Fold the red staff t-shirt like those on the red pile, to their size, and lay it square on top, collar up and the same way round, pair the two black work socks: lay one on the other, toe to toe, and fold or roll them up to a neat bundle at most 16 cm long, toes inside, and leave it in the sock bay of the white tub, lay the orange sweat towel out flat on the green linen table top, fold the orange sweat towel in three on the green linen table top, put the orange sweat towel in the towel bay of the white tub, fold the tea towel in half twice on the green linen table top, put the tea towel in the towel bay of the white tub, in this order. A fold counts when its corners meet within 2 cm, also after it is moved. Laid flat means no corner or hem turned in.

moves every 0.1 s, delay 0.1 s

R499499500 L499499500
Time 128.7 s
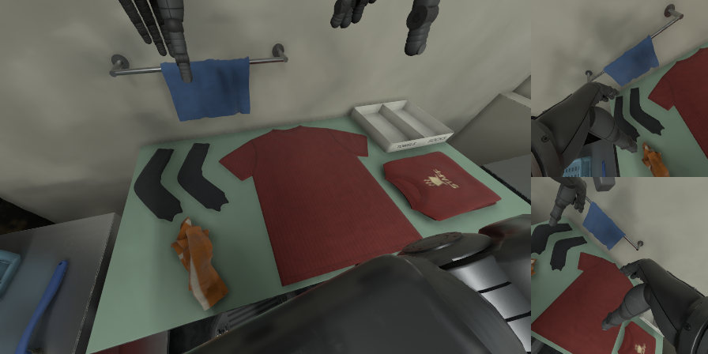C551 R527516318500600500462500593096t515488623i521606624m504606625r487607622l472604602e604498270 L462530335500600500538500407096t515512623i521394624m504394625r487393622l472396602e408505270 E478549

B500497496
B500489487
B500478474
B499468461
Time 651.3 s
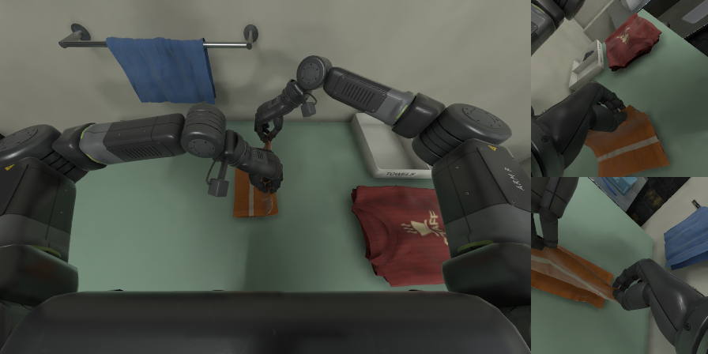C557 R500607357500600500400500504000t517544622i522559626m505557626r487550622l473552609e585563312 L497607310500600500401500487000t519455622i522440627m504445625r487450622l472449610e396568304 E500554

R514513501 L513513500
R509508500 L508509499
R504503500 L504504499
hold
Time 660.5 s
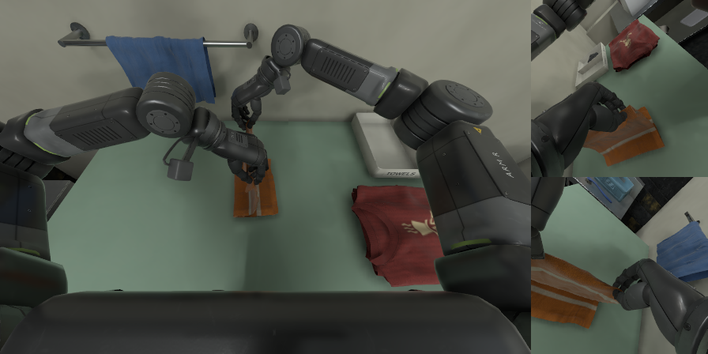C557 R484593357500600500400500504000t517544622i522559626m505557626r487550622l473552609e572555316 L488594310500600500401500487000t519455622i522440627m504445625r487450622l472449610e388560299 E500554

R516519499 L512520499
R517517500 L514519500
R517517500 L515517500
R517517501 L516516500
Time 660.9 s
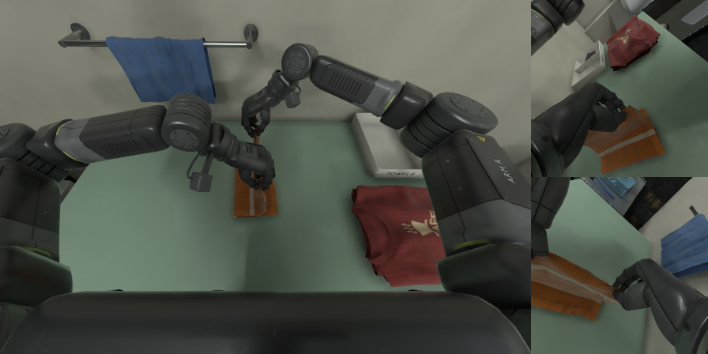C557 R490601357500600500400500504000t517544622i522559626m505557626r487550622l473552609e577559315 L492602310500600500401500487000t519455622i522440627m504445625r487450622l472449610e391564301 E500554

R517517501 L517516500
R518516501 L518516501
R518516501 L518516501
R517517501 L518516500
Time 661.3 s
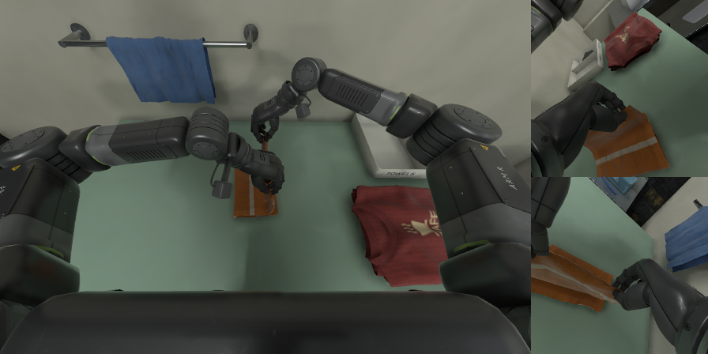C557 R497607357500600500400500504000t517544622i522559626m505557626r487550622l473552609e582563313 L498608311500600500401500487000t519455622i522440627m504445625r487450622l472449610e396568304 E500554

R515517501e509508495 L517516500
R512517500e507506496 L513516499
R506516500 L506514499
R494514499 L493512498
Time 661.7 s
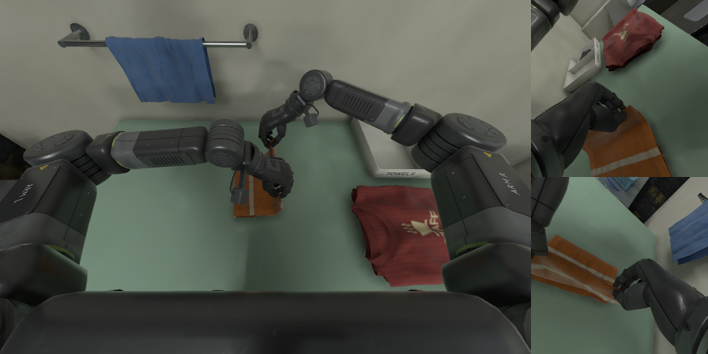C557 R502614358500600500400500504000t517544622i522559626m505557626r487550622l473552609e585566310 L504615311500600500401500487000t519455622i522440627m504445625r487450622l472449610e402573306 E500554

R482511498 L482510497
R476510497 L477510497
R477511497 L478512497
R481513498 L482513497
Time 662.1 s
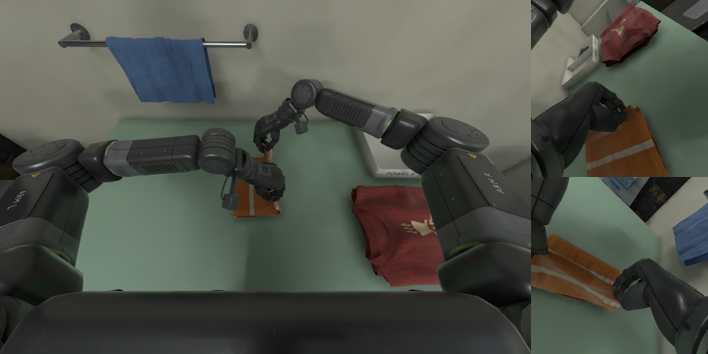C557 R497619358500600500400500504000t517544622i522559626m505557626r487550622l473552609e582569312 L499619311500600500401500487000t519455622i522440627m504445625r487450622l472449610e397575303 E500554

R485513498 L485512498
R489510498 L490510498
R493506499 L494506498
L497503498
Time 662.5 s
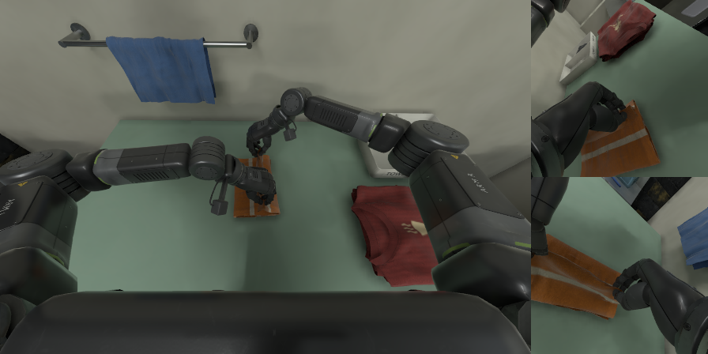C557 R491624357500600500400500504000t517544622i522559626m505557626r487550622l473552609e577572313 L493624310501600500401501487000t519455622i522440627m504445625r487450622l472449610e392577298 E500554

hold
hold
hold
R499497500 L501496499
R498496500 L501493500
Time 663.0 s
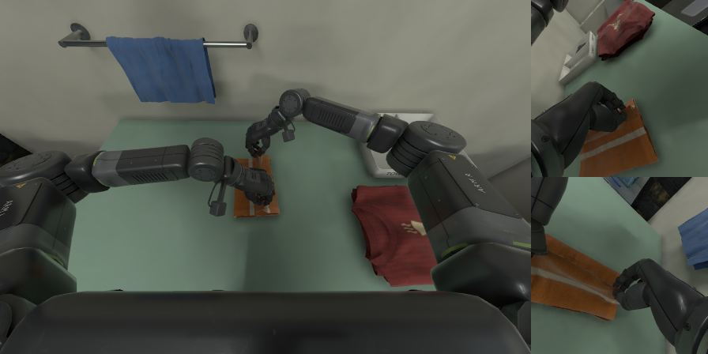C557 R490625357500600500400500504000t517544622i522559626m505557626r487550622l473552609e576572313 L492625310500600500401500487000t519455622i522440627m504445625r487450622l472449610e391577297 E500554

R496494501 L500487500500501500500
R495495502 L499485500500502500500e500488504
R493498501501500502500 L498487500500503501500
R492502500501500503500e496502501 L497493499
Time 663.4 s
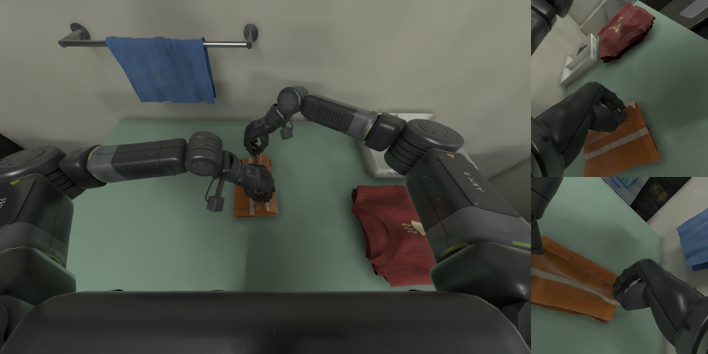C557 R489623358500600500400500504000t517544622i522559626m505557626r487550622l473552609e575571313 L492621310500600500401500488000t519455622i522440627m504445625r487450622l472449610e391574298 E500554

R491506499500500504500 L493500499499501503500
R490508500500500503500 L488505498499500504500
R490510500501500503500 L485509498500500504500
R490510500501500503500 L484510498500500504500t500477488
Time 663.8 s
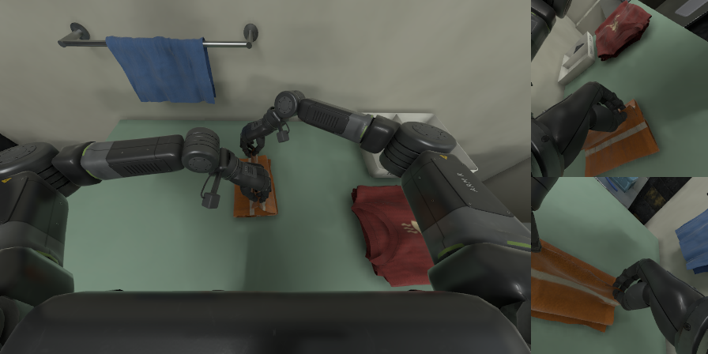C557 R484626358495600500400495504000t517544622i522559626m505557626r487550622l473552609e573573314 L489621311497600499401497490000t519455622i522440627m504445625r487450622l472449610e390572298 E500554

R490510499501500504500 L485511498500500504500
R491509500500500504500 L487512498499500504500
R492509500500500504500 L489513498499500504500
R492509500 L490513498500500504500
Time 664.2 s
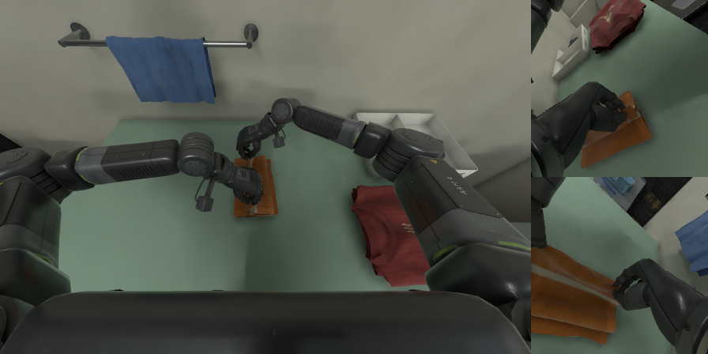C557 R481630358491600500401491504000t517544622i522559626m505557626r487550622l473552609e571577313 L483625311492600499401492490000t519455622i522440627m504445625r487450622l472449610e387573295 E500554

R492509499501500503500 L491513498500500504500
R493508499501501503500 L492512498500500503500
R495506500 L495509498500500503500
R497503500500500502500 L497506498
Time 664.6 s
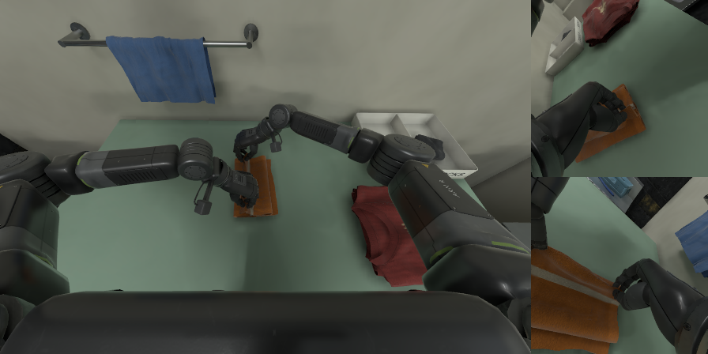C557 R477633358487599501401487504000t517544622i522559626m505557626r487550622l473552609e569580313 L479630310488599499401488490000t519455622i522440627m504445625r487450622l472449610e386574294 E500554

R499501500
L500502498
hold
L501500498
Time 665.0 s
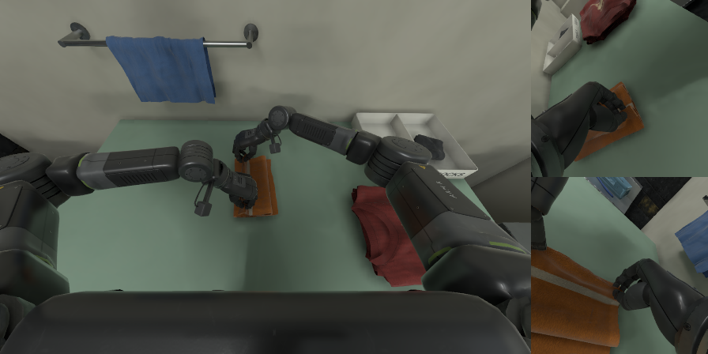C557 R477634358486599500401486504000t517544622i522559626m505557626r487550622l473552609e568581312 L479631310487599499401486490000t519455622i522440627m504445625r487450622l472449610e386574294 E500554

hold
R502498500 L502498498
R504497500501500499500 L503497499
R507493500 L506494499500500499500
R510489500500500498500 L510491499500500498500
R513486500500500497500 L514488498500500497500
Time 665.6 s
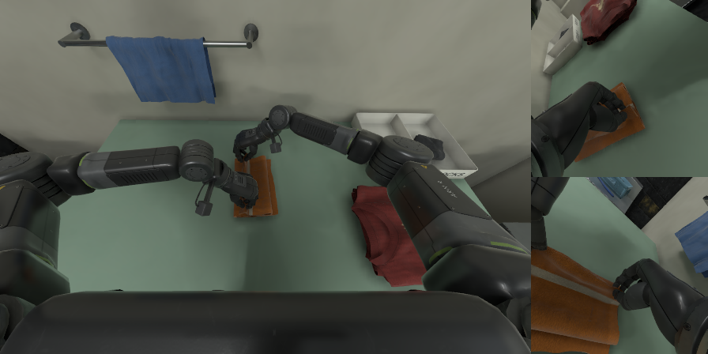C557 R477633358486599501401486504000t517544622i522559626m505557626r487550622l473552609e569581312 L479631310487599499401487490000t519455622i522440627m504445625r487450622l472449610e386574294 E500554

R515484499500500496500 L516486498500500496500
R517484499500500496500e511484502 L516485499500500496500
R517483499500500496500 L516485499500500496500
R518484500500500496500 L517485499501500497500
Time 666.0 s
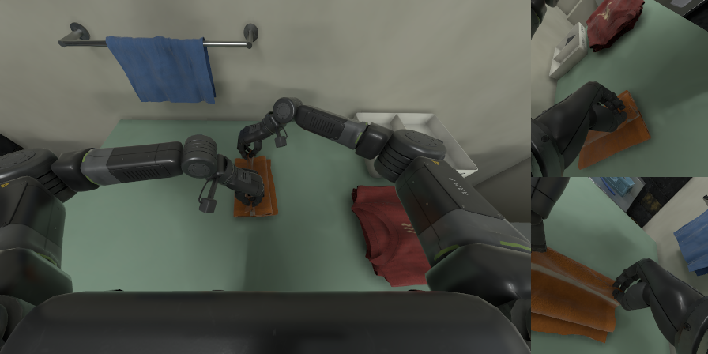C557 R483628358491600501400491504000t517544622i522559626m505557626r487550622l473552609e572576313 L485626310492600499401491491000t519455622i522440627m504445625r487450622l472449610e388574296 E500554

R518484499500500497500 L517485499501500497500
R519483500500500497500 L517483500500500497500
R519482500 L517482500500500497500
R519483500500500498500 L517482499
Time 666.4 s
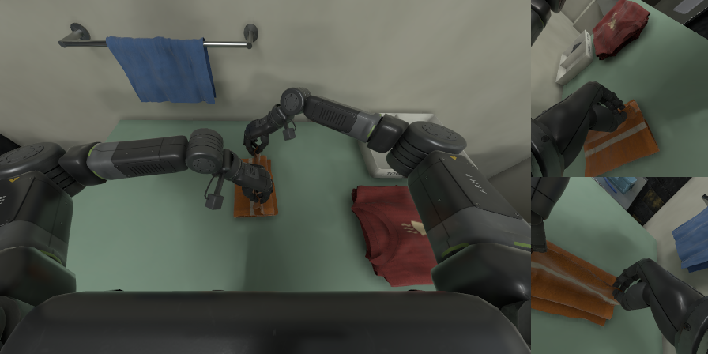C557 R489622358495600501400495504000t517544622i522559626m505557626r487550622l473552609e577572313 L491621311496600500401496491000t519455622i522440627m504445625r487450622l472449610e392573299 E500554

R519484500500500498500 L517483499501500498500
R519486500500500497500 L517485499500500498500
R519489500 L517488499500500498500
R519495500500500498500 L517494499500500498500
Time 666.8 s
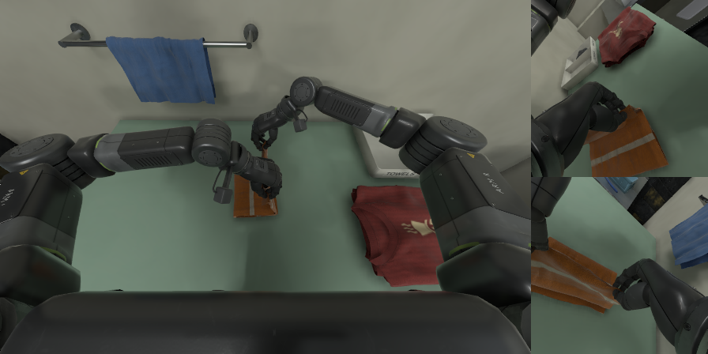C557 R495617358497600501400497504000t517544622i522559626m505557626r487550622l473552609e582568312 L496615311498600500400498491000t519455622i522440627m504445625r487450622l472449610e397571303 E500554

R519502499 L517501499e514500508
R511507499 L510507498
R496510499 L497510498
R484511499 L486512498
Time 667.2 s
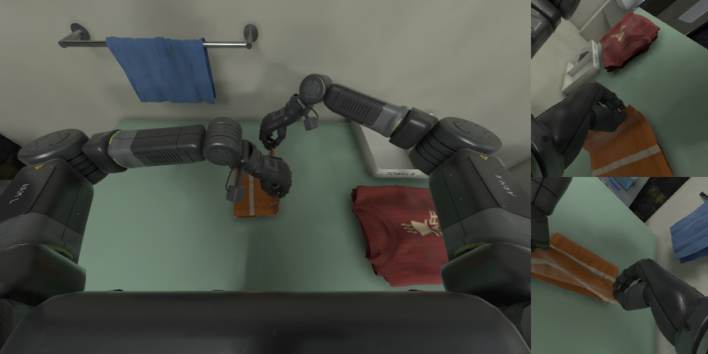C557 R502616358499600500400499504000t517544622i522559626m505557626r487550622l473552609e585568310 L503614311500600500400500491000t519455622i522440627m504445625r487450622l472449610e401572306 E500554

R480512499500500501500e487504505 L482514498500499501500
R481512499500500502500 L482515498500500502500
R484513499501501503500 L484515498500500503500
R485514499501501504500 L485514498500500504500
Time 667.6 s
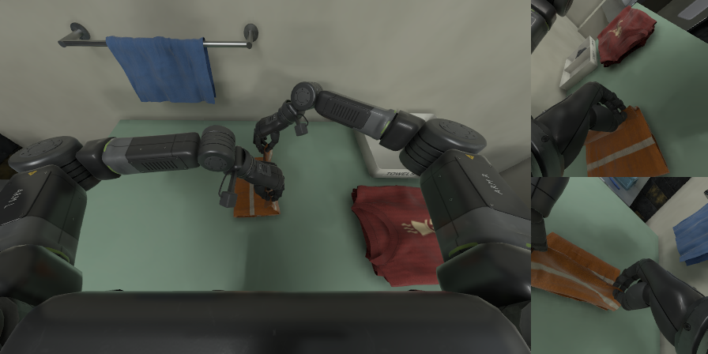C557 R496621358498600500400498504000t517544622i522559626m505557626r487550622l473552609e581570312 L498619311499600500400499490000t519455622i522440627m504445625r487450622l472449610e397574303 E500554

R486515499500500504500 L486515498500500504500
R485515500500500504500 L486515498500500504500
R486515500500500504500 L486516498499500505500
R486515499501500505500 L486515498499500505500
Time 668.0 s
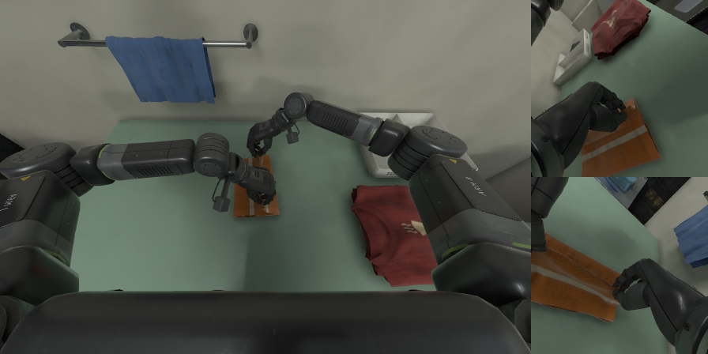C557 R491626358494600500400494504000t517544622i522559626m505557626r487550622l473552609e577575312 L492624311495600500401495491000t519455622i522440627m504445625r487450622l472449610e393575300 E500554

R488514500501500505500 L488514498499500505500
R491512500501500504500 L490512498500500504500
R494507500501500503500 L493508498500500504500
R497504500 L496505498
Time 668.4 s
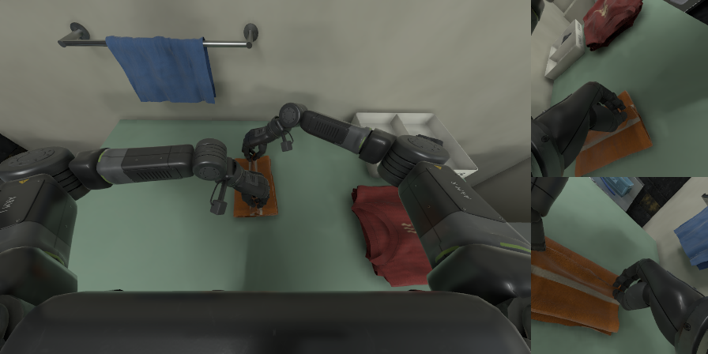C557 R485633358488599500401488504000t517544622i522559626m505557626r487550622l473552609e574580311 L487631310488599499401488491000t519455622i522440627m504445625r487450622l472449610e392576299 E500554

hold
hold
hold
R500499500500500501500 L499500498500500501500
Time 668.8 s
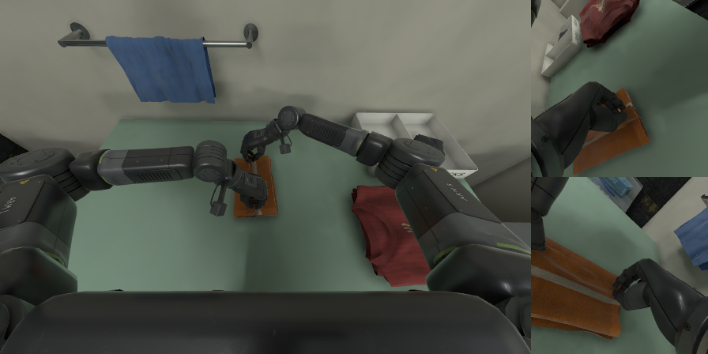C557 R484634358486599501401486504000t517544622i522559626m505557626r487550622l473552609e574581311 L486632310486599499401486491000t519455622i522440627m504445625r487450622l472449610e392576299 E500554

R499500500500500502500 L498501498500500502500
R497502500500500504500 L497504498500500504500
R495504500501501506500 L496506498499500506500
R493505500501501508500 L494508498499500508500
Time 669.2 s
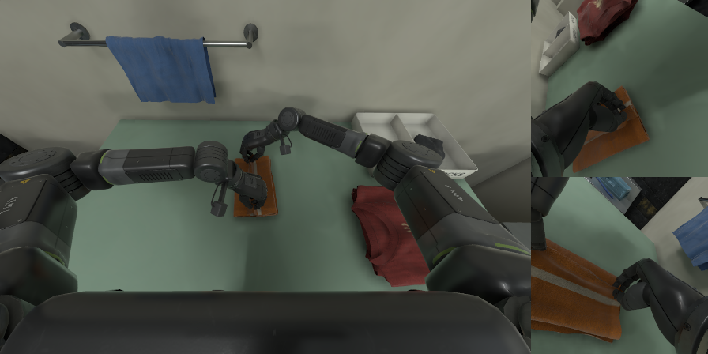C557 R483635358483599501402483504000t517545622i522559626m505557626r487550622l473552609e573583310 L485633310483599499402483490000t519455622i522440627m504446625r487450622l472449610e392576299 E500554

R492505500501500509500 L494509498499500509500
R492507500500500509500 L494510498499500509500
R492507500500500509500 L495510498499500509500
R492507500501500508500 L495511497499500509500
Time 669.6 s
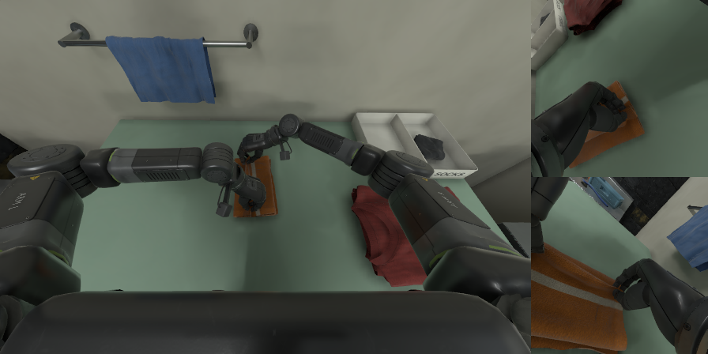C557 R479638358472596501404472504000t517545622i522559626m505557626r487550622l473552609e572588308 L482637310472596497404472491000t519455623i522440627m504446625r487450622l472449610e395576301 E500554

R493506501501500508500i498480492 L496510497499500508500
R496504501501501506500 L497507498500500506500
R498502501501501504500 L498505498
R499500500 L499503498500500502500
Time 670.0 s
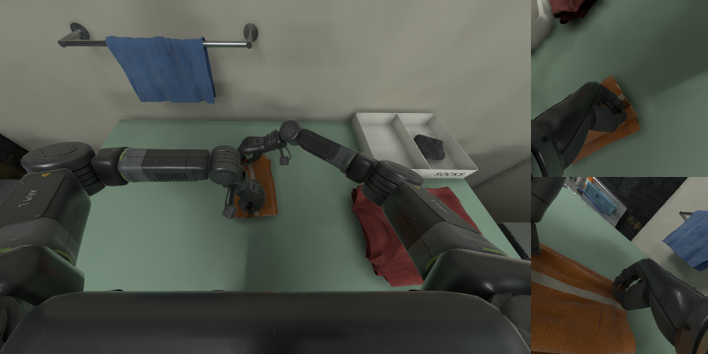C557 R476640358464593502407464504000t518545622i524559626m505557627r487550622l473552609e570594306 L480640310464593497407464491000t519455623i522440627m504446625r487450622l472449610e398576303 E500554

R499500500500500501500
hold
hold
hold
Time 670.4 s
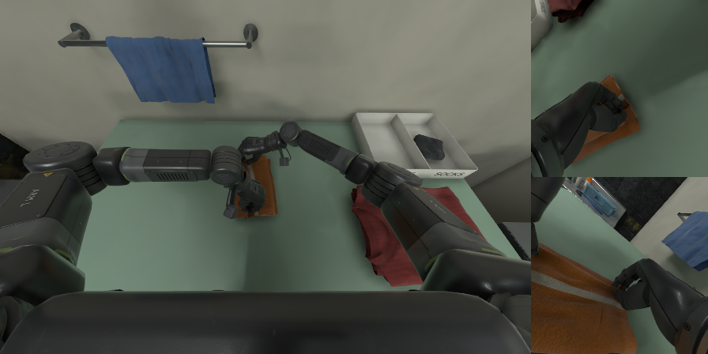C557 R476641358462593502407462504000t518545622i524559626m505557627r487550622l473552609e570595305 L480640310463593497407463491000t519455623i522440627m504446625r487450622l472449610e399576303 E500554

R501497500 L499500498
R501496501 L499499498
R502493501 L499498498
R503492501e504494502 L500497498
R505491501e506493502 L501497498
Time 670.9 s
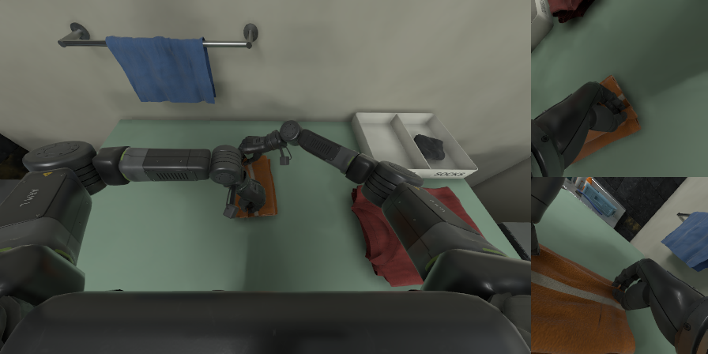C557 R476639358463593502407462504000t518545622i524559626m505557627r487550622l473552609e570595305 L480639310463593497408463491000t519455623i522440627m504446625r487450622l472449610e399576303 E500554

R506493501 L502497498
R507496501 L502499498
R507499501 L502500498
R507501501 L502502498
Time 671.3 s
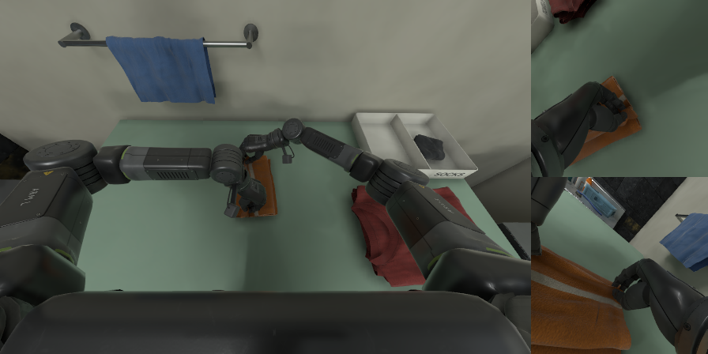C557 R478638359463593502407463504000t518545622i524559626m505557627r487550622l473552609e572593306 L481639310463593497408463491000t519455623i522440627m504446625r487450622l472449610e400576304 E500554

R506503501 L502503498
R505503501 L502504498
R504502501
hold
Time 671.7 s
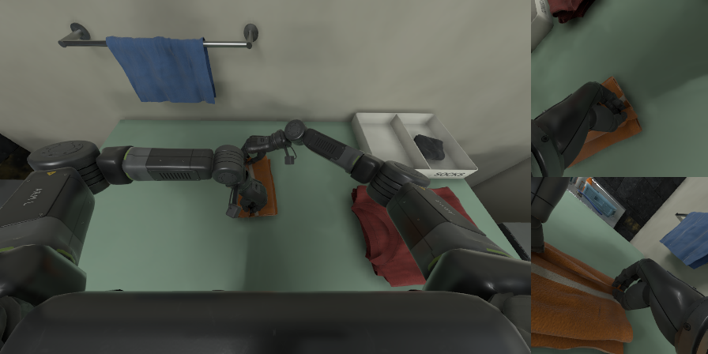C557 R480639359462593502407462504000t518545622i524559626m505557627r487550622l473552609e573594305 L481640311463593497408463491000t519455623i522440627m504446625r487450622l472449610e400576304 E500554

R502500501
hold
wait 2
R502497500500500499500 L501499498500500499500
R503494500500500497500 L503496498500500498500
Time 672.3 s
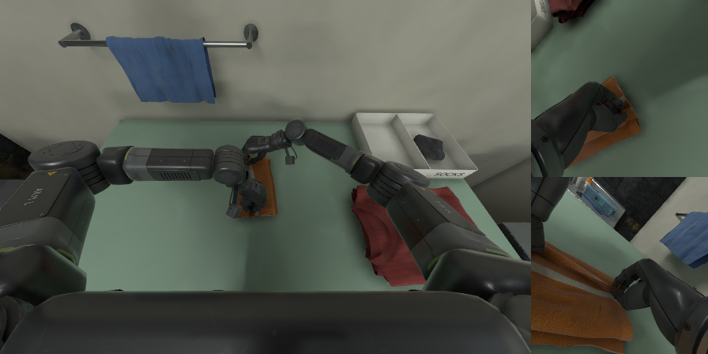C557 R480640359462593501407462504000t518545622i524559626m505557626r487550622l473552609e573594305 L482640311463593497408463491000t519455623i522440627m504446625r487450622l472449610e401577304 E500554

R505488500500500495500 L504490498500500496500e497494500
R507483499500500493500 L506485498500500494500
R510479499500500491500 L507481498500500493500
R511478498500500490500 L508479497501500492500
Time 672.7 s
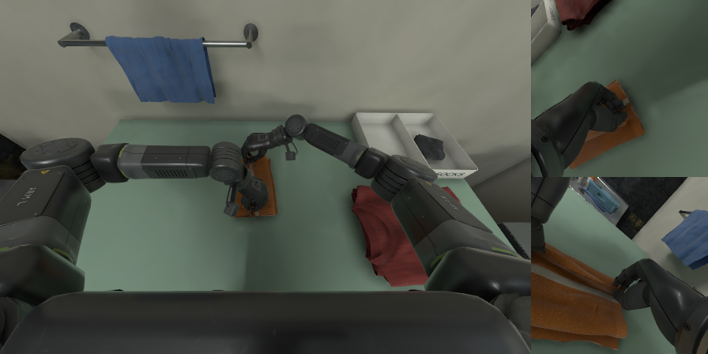C557 R482636358469595501405469504000t518544622i524559626m505557626r487550622l473552609e575590306 L484636310469595497406468491000t519455623i522440627m504446625r487450622l472449610e399575304 E500554

R511477499500500491500 L509478498501500492500
R513478499500500492500 L510479498501500492500
R514477500500500493500e509477505 L512478499500500492500
R516477499500500494500e510477504 L512478499500500493500
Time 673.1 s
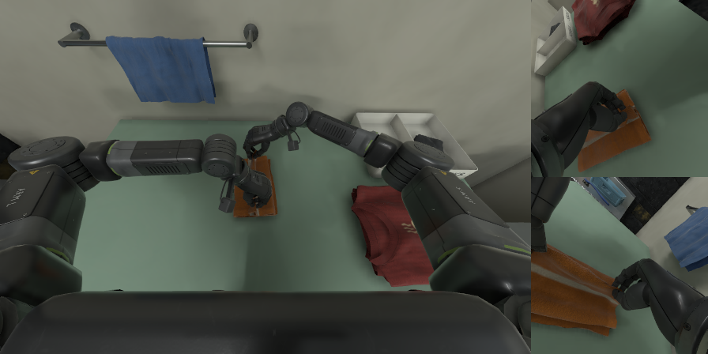C557 R487628358480598501402480504000t518544622i524559626m505557626r487550622l473552609e578582309 L487628310479598498403478491000t519455623i522440627m504446625r487450622l472449610e397573303 E500554

R517477499500500494500 L513477500501500494500
R517478499500500494500 L514478499501500495500
R517480499500500494500 L515479499500500495500
R519482499499500495500 L516480499500499494500
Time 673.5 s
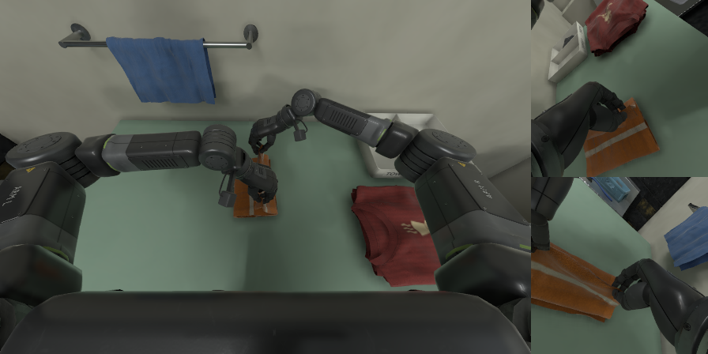C557 R493621358487599501401487504000t518544622i524559626m505557626r487550622l473552609e582575310 L493621311486599499401486491000t519455622i522440627m504446625r487450622l472449610e398571304 E500554

R520487499499500495500 L517484499500499494500
R519490499500500495500l500499500 L517489499501500495500
R517497499500500495500 L515496499501500495500
R513502499 L511501498
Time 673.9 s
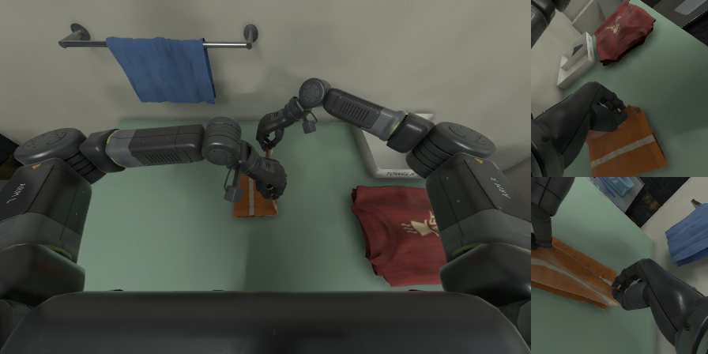C557 R500617358494600501400493504000t518544622i524559626m505557626r487550622l473552609e585570310 L499615311493600499401493490000t519455622i522440627m504445625r487450622l472449610e401571306 E500554

R500508499 L499508498
R487510500500500501500 L489513498500500501500
R480512500500500503500 L482516498500500503500
R480513499500500504500 L482516498499500504500
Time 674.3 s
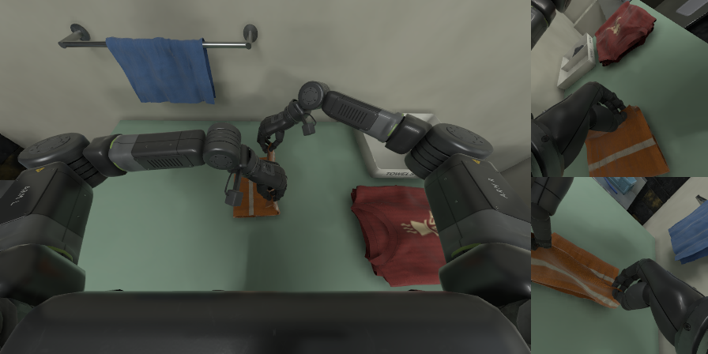C557 R499620358494600500400494504000t518544622i524559626m505557626r487550622l473551609e585571310 L498619311494600499401494490000t519455622i522440627m504445625r487450622l472449610e400573305 E500554

R483514499501501504500 L484516498499500505500
R484515500501501505500e491511501 L486516498500500506500
R486516500501500506500 L486516498500500507500
R486516500501500507500 L485517498499500508500
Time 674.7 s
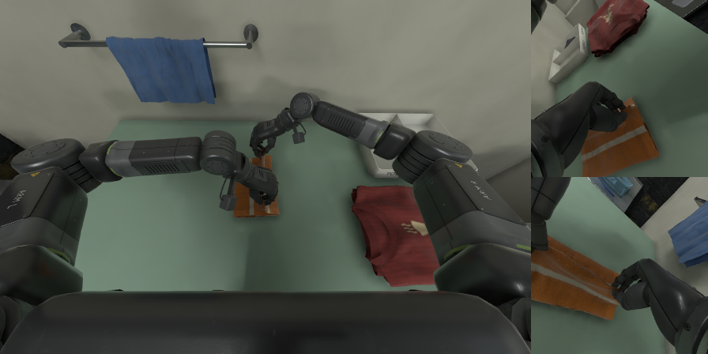C557 R492626358488599501401488504000t518544622i524559626m505557626r487550622l473551609e581576310 L493625310488599499401488490000t519455622i522440627m504445625r487450622l472449610e397574303 E500554

R486516500501500508500 L486517498499500508500
R486516500500500508500 L487517498499500508500
R487518500500500508500 L488518498499500509500e502500502
R487518501501500509500 L488518499499500509500e504500503
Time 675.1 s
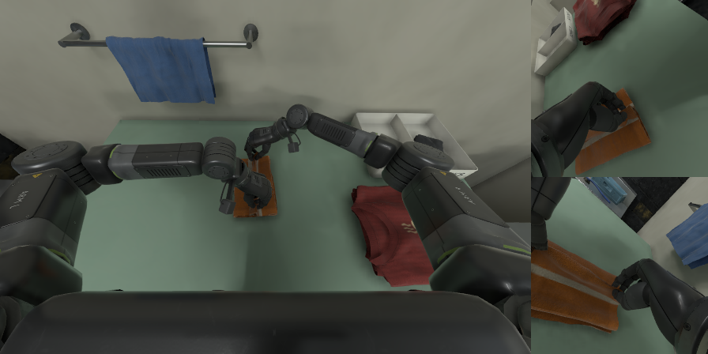C557 R486632358479598501402479504000t518544622i524559626m505557626r487550622l473551609e578582309 L487632310478597498403478491000t519455622i522440627m504446625r487450622l472449610e397575302 E500554

R488516501501500509500 L490518499500500508500e504501502
R490515501501500508500 L491516498500500507500
R493510500501500506500 L494512498500500505500
R496507500501501504500 L496508498499500504500
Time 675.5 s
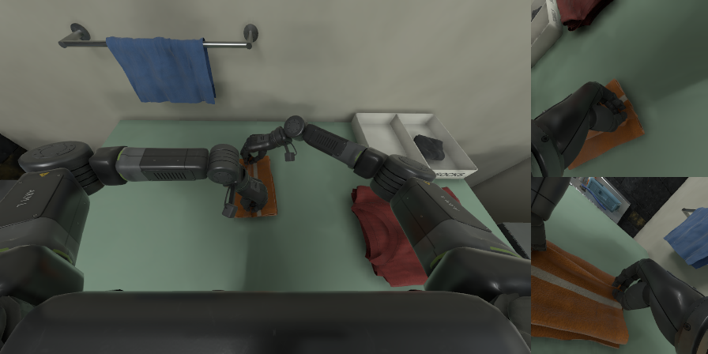C557 R481639359468595501405468503000t518544622i524559626m505557626r487550622l473551609e574590307 L482639310468595497406468491000t519455623i522440627m504446625r487450622l472449610e398576303 E500554

R498502501 L498504498
hold
hold
hold
R500501500500500499500t500520491i496482493l500501500 L500502498500500498500t500479490i498520492m500507497l500499500
